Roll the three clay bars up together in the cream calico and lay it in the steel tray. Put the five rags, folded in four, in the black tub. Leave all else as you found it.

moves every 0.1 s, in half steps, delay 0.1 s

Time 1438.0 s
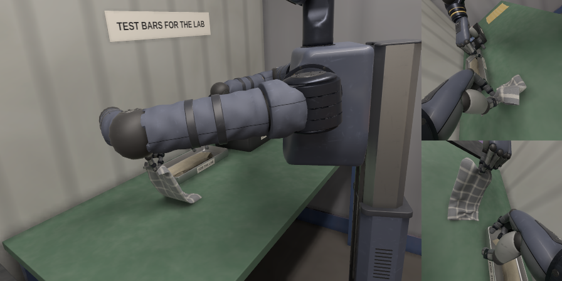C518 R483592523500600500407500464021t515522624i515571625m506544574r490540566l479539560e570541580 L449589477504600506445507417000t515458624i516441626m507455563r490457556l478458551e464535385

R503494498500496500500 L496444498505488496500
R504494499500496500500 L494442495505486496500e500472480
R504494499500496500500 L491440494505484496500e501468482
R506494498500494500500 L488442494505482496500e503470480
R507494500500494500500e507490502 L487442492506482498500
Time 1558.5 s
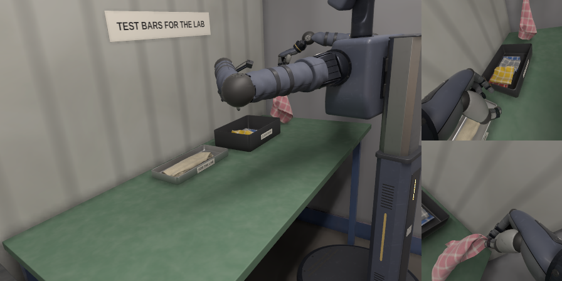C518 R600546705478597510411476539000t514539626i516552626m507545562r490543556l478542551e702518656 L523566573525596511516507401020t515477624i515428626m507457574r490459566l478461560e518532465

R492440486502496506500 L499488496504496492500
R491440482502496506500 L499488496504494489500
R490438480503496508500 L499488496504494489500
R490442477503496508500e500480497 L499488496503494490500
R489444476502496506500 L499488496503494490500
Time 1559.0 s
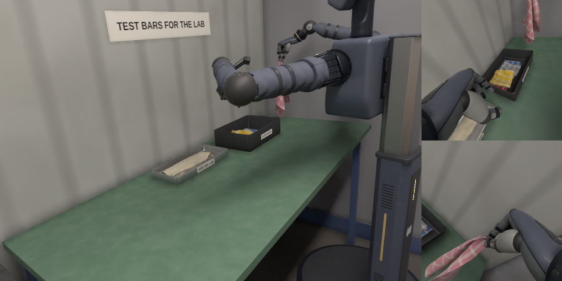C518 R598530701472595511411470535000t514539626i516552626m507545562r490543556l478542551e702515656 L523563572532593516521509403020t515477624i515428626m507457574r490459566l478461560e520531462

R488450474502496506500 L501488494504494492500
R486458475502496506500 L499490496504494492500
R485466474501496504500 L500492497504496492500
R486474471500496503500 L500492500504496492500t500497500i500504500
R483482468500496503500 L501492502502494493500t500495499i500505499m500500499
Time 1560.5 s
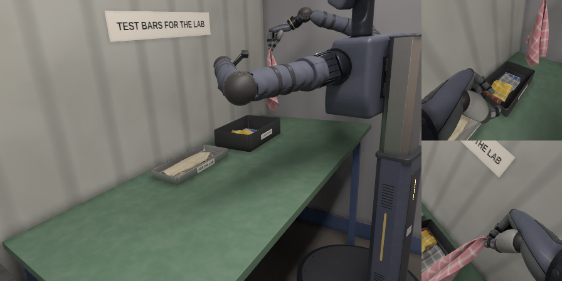C518 R577512665463593509410462522000t514539626i517552626m507545562r490543556l478542551e693504656 L527556579546584530536513408016t515475625i515432626m506457574r490459566l478461560e519531463

R464496435498494501500e469474496 L512496523502496496500
R464494439 L511496522502496496500
R467496442500496500500 L510496520502496496500
R472496449501496502500 L509496518503496498500
R475496456501496502500 L509496516503496498500
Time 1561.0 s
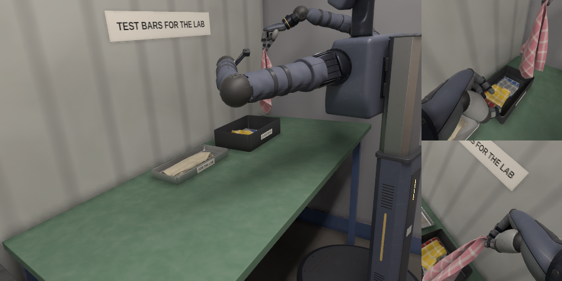C518 R567511648462592507409462518000t514539626i517552626m507545562r490543556l478542551e684499655 L530555585548581533540513409016t515475625i515432626m506457574r490459566l478461560e517533468

R480496463 L507498512
R486498471498498501500 L506498511502498499500
R492498483
R498500497500498500500
hold
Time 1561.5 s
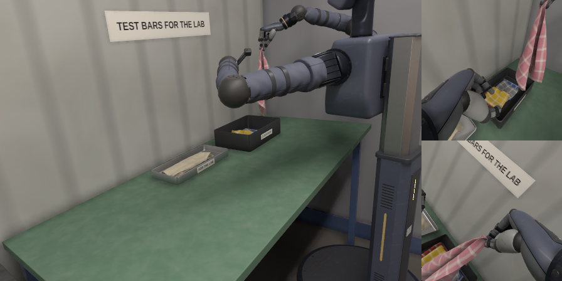C518 R563511641461592507409461516000t514539626i517552626m507545562r490543556l478542551e679496654 L531555588549580535542514410016t515475625i515432626m506457574r490459566l478461560e516534470

hold
hold
hold
hold
hold
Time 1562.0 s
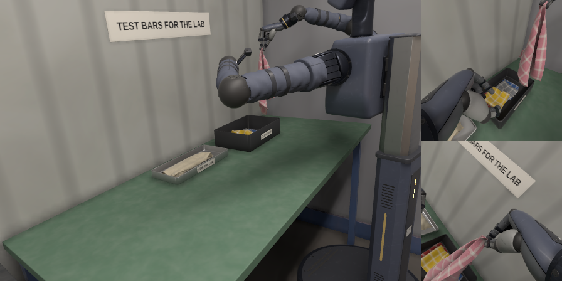C518 R563511641461592506409461515000t514539626i517552626m507545562r490543556l478542551e679496655 L531555588548580535542514410016t515475625i515432626m506457574r490459566l478461560e516534470

hold
hold
hold
hold
hold
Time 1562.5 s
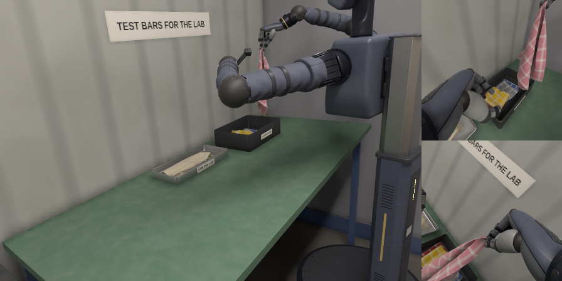C518 R563511641462592506409461515000t514539626i517552626m507545562r490543556l478542551e679496655 L531555588548580535542514410016t515475625i515432626m506457574r490459566l478461560e516534470

hold
hold
hold
hold
hold
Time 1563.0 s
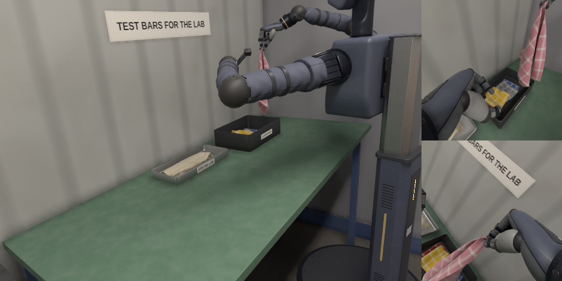C518 R563511641462592506409461515000t514539626i517552626m507545562r490543556l478542551e679496655 L531555588548580535542514410016t515475625i515432626m506457574r490459566l478461560e516534470

hold
hold
hold
hold
hold
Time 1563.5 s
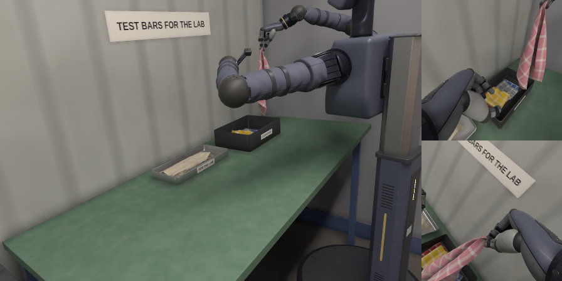C518 R563511641461592506409461515000t514539626i517552626m507545562r490543556l478542551e679496655 L531555588548580535542514410016t515475625i515432626m506457574r490459566l478461560e516534470

hold
hold
hold
hold
hold
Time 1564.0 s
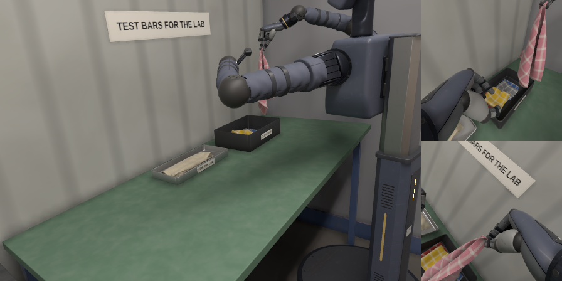C518 R563511641462592506409461515000t514539626i517552626m507545562r490543556l478542551e679496655 L531555588548580535542514410016t515475624i515432626m506457574r490459566l478461560e516534470

B500500503
B500500510
B500500521
B500500531
R498498497 L498500497 B500500539
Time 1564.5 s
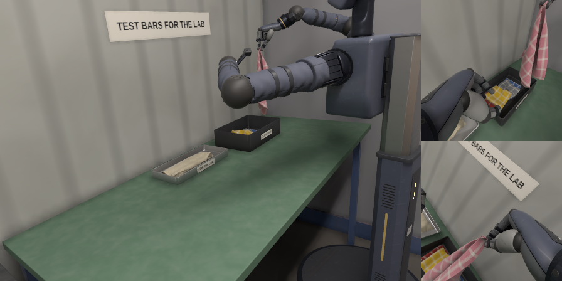C518 R559511638461592505409461512000t514539626i517552626m507545562r490543556l478542551e675496656 L529554584547580537546514412016t515475625i515432626m506457574r490459566l478461560e517534466

R498498497 B500500547
B500500554
R500500497 L500500497 B500500561
B500500567
B500500572
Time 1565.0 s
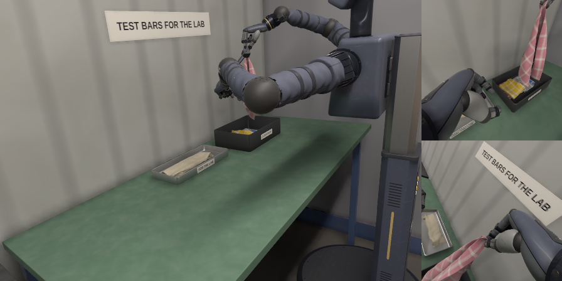C518 R539511618461592497408461494000t514539626i517552626m507545562r490543556l478542551e651496659 L520555559539580546562514423016t515475625i515432626m506457574r490459566l478461560e531534444

R499500498 B500500576
R499500498 B500500579
B500500581
B500500581
R502498499 B500500581
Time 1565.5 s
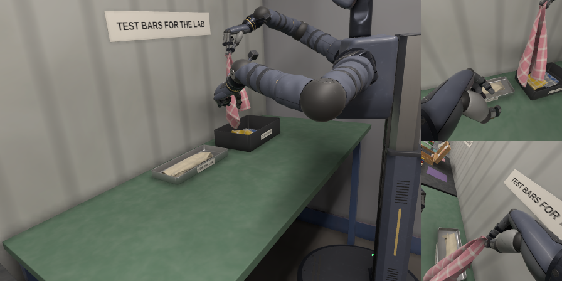C518 R517511584464592486414461467000t514539626i517552626m507545562r490543556l478542551e614496656 L517555522524580555582514444016t515475624i515432626m506457574r490459566l478461560e560534415

B500500580
B500500578
B500500574
B500500570
B500500564
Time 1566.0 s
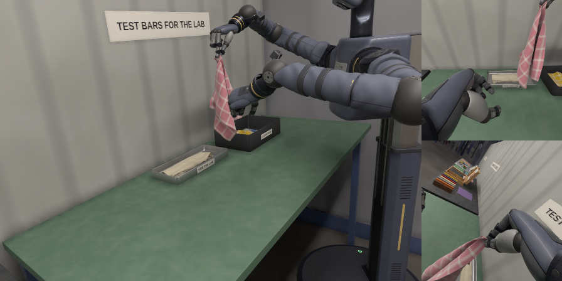C518 R507511544469592476427461444000t514539626i517552626m507545562r490543556l478542551e578496641 L524555486507580560594514470016t515475624i515432626m506457574r490459566l478461560e598534396

B500500558
B500500550
R501500504 B500500543
B500500534
B500500525
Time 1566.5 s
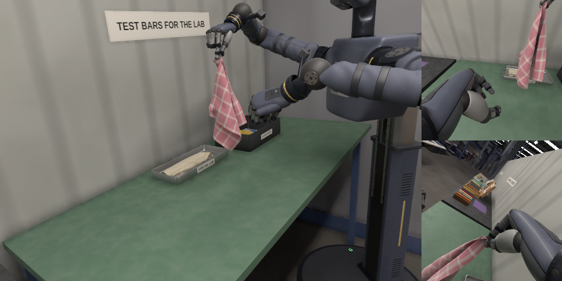C518 R507511518474592471439461431000t514539626i517552626m507545562r490543556l478542551e556496625 L535555463495580560598514489016t515475625i515432626m506457574r490459566l478461560e626534389

L498500504 B500500516
R498500504
hold
R500500503
hold
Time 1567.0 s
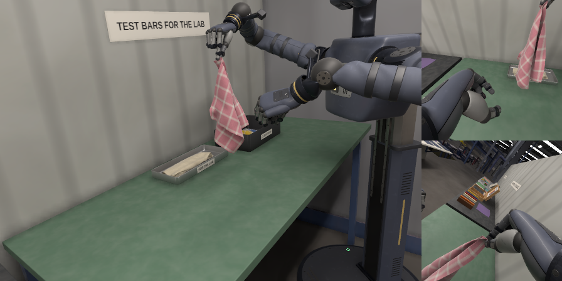C518 R507511513476592470442461428000t514539626i517552626m507545562r490543556l478542551e551496621 L538555459493580559599514493016t515475625i515432626m506457574r490459566l478461560e633534388

hold
hold
hold
hold
hold
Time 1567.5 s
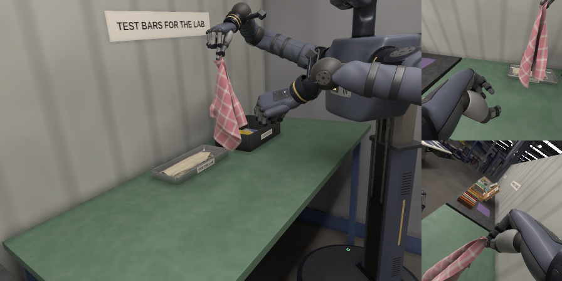C518 R507511513476592470442461428000t514539626i517552626m507545562r490543556l478542551e551496621 L538555459493580559599514493016t515475625i515432626m506457574r490459566l478461560e633534388

hold
hold
hold
hold
hold
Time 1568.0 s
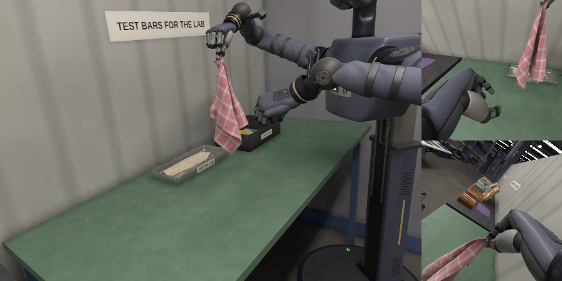C518 R507511513476592470442461428000t514539626i517552626m507545562r490543556l478542551e551496621 L538555459493580559599514493016t515475625i515432626m506457574r490459566l478461560e633534388

hold
hold
hold
hold
hold
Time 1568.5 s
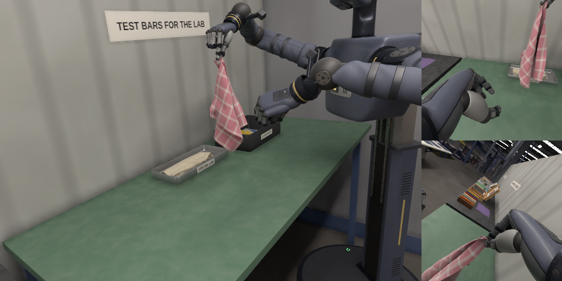C518 R507511513476592470442461428000t514539626i517552626m507545562r490543556l478542551e551496621 L538555459493580559599514493016t515475625i515432626m506457574r490459566l478461560e633534388

hold
hold
hold
hold
hold
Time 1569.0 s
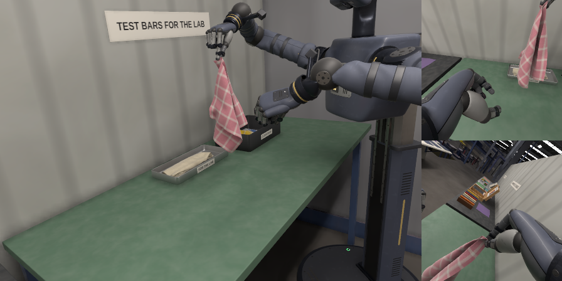C518 R507511513476592470442461428000t514539626i517552626m507545562r490543556l478542551e551496621 L538555459493580559599514493016t515475625i515432626m506457574r490459566l478461560e633534388

hold
hold
hold
hold
hold
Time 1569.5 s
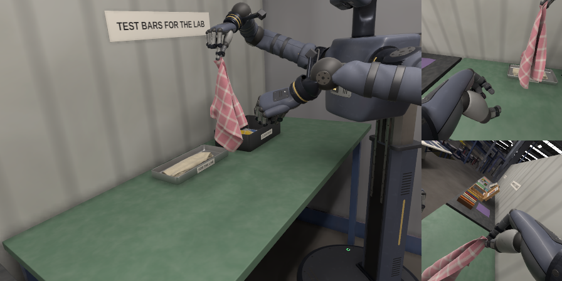C518 R507511513476592470442461428000t514539626i517552626m507545562r490543556l478542551e551496621 L538555459493580559599514493016t515475625i515432626m506457574r490459566l478461560e633534388

hold
hold
hold
hold
hold
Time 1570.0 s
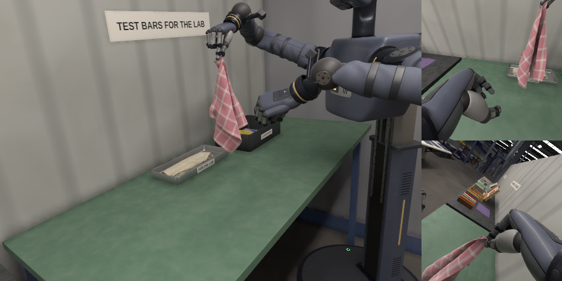C518 R507511513476592470442461428000t514539626i517552626m507545562r490543556l478542551e551496621 L538555459493580559599514493016t515475625i515432626m506457574r490459566l478461560e633534388

hold
hold
hold
hold
hold
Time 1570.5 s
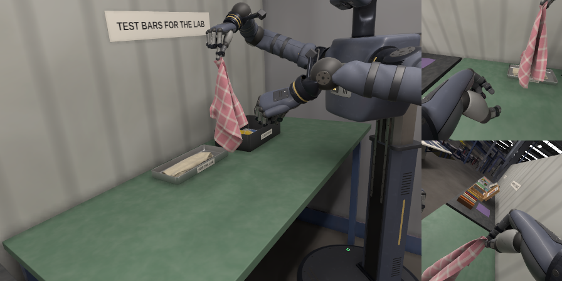C518 R507511513476592470442461428000t514539626i517552626m507545562r490543556l478542551e551496621 L538555459493580559599514493016t515475625i515432626m506457574r490459566l478461560e633534388

hold
hold
hold
hold
hold
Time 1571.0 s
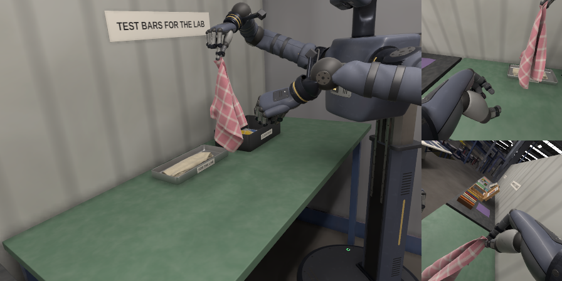C518 R507511513476592470442461428000t514539626i517552626m507545562r490543556l478542551e551496621 L538555459493580559599514493016t515475625i515432626m506457574r490459566l478461560e633534388

hold
hold
hold
hold
hold
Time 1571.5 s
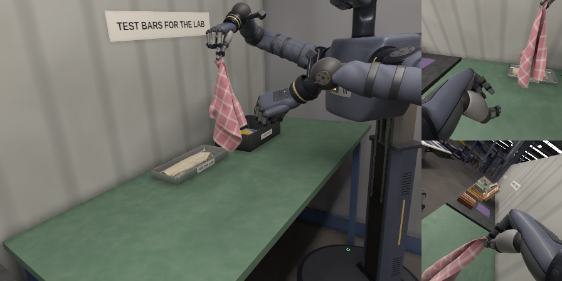C518 R507511513476592470442461428000t514539626i517552626m507545562r490543556l478542551e551496621 L538555459493580559599514493016t515475625i515432626m506457574r490459566l478461560e633534388

hold
hold
hold
hold
hold
hold
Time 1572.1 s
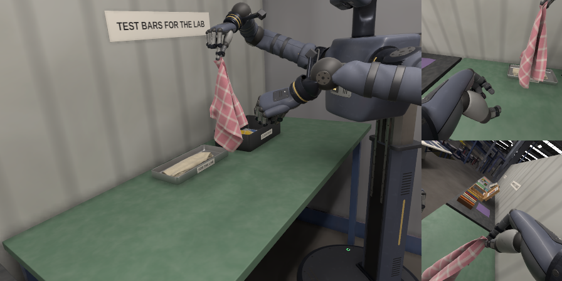C518 R507511513476592470442461428000t514539626i517552626m507545562r490543556l478542551e551496621 L538555459493580559599514493016t515475624i515432626m506457574r490459566l478461560e633534388

hold
hold
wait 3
R500506500502494499500 L480500497502502499500t500499500i500501500
R498512501503488498500 L458500494503502498500
R496516501505484496500 L441500492504504495500
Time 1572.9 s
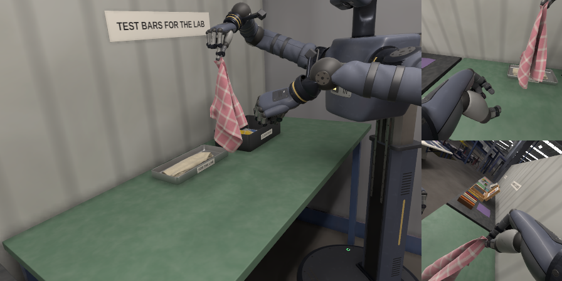C518 R507511513476592470443461427000t514539626i517552626m507545562r490543556l478542551e551497621 L536555459493580560599514493016t515475624i515432626m506457574r490459566l478461560e632534388

R496520501506482495500 L433500490504504495500
R497522502506480495500 L430500493504504495500
R498522501506480495500 L431500494504504495500
R500520503506480495500i502486495 L435500504504504495500
R498522501506480498500 L437500512504504495500
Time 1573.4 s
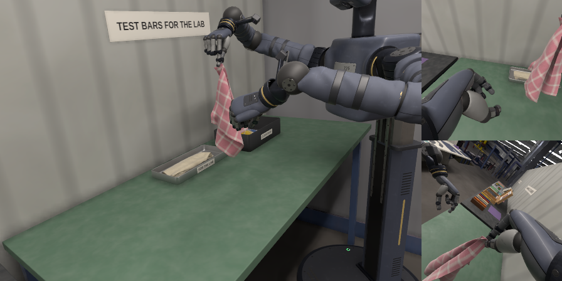C518 R507517513485595471455468417000t514539626i517551626m507545562r490543556l478542551e549502620 L519555457500578563599509489015t515474624i515432626m506457574r490459566l478461560e614539392

R498522501506480498500 L440502523505504496500
R498522501506482498500 L443506530506504495500e437502530
R501522502508482497500 L441510534505502494500
R501522502508480497500 L439512536505502494500
R500522503506482498500 L442516539505504494500
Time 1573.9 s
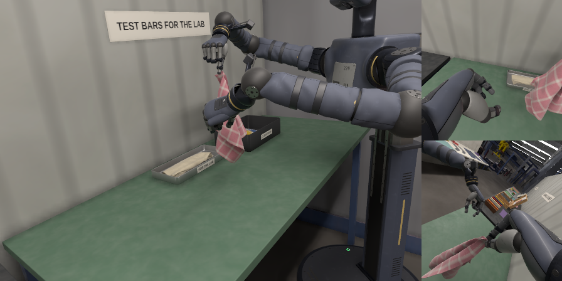C518 R507523514492597475470474408000t513539626i517551626m507545562r490543556l478542551e546507618 L502556464507574567599504485015t515474624i515432626m506457574r490459566l478461560e596541400

R498522501504484499500 L445516536505504496500
R498516501504486499500 L454514529505502496500
R501512502504490499500e496500491 L466510521
R503506500502494499500 L483504510502500499500
hold
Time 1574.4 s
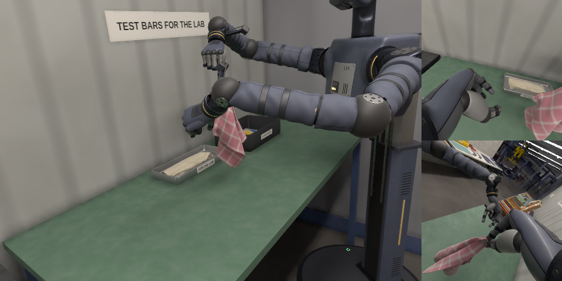C518 R506528514496598479483479404000t513539626i517551626m507545562r490543556l478542551e543510615 L489560472512571570598500482015t515474624i515432626m506457574r490459566l478461560e582544411

R502500499500500500500
hold
hold
hold
L500500500
